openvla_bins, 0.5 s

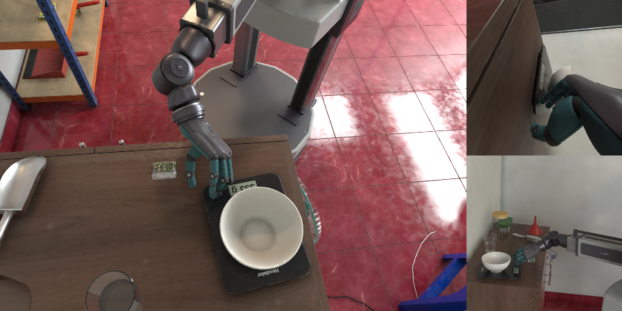R -57 62 659, -24 94 23, 93 29 -22, 40, tips 15 20 122, 21 75 124, 4 75 123, -13 75 120, -28 77 107. Camera 636, 7 -50 -86

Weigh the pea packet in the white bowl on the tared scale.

129 121 116 128 128 128 109 128 128 128 128 128 128 128 128 128 128 128 128 128 128 128
